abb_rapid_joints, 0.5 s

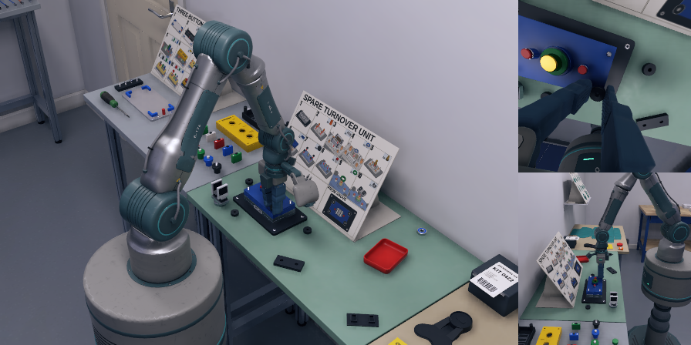R joints 0 32 125 0 23 -168, 462 -2 928, -1 0 -100, -21 -98 0, 22. Torso joints 260. Base. Camera -746 -1081 2218, 59 56 -58, 68 -74 -2
MoveAbsJ [0.3,32.3,125.1,0.4,22.9,-168.4], vmax, fine, tool0;
g_MoveTo 22.2;
Set_torso [259.9];
Set_base [0.0,0.0,0.0];

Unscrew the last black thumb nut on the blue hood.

MoveAbsJ [0.6,31.9,125.3,0.3,22.9,-168.4], vmax, fine, tool0;
g_MoveTo 37.2;
Set_base [-0.1,-0.1,0.0];
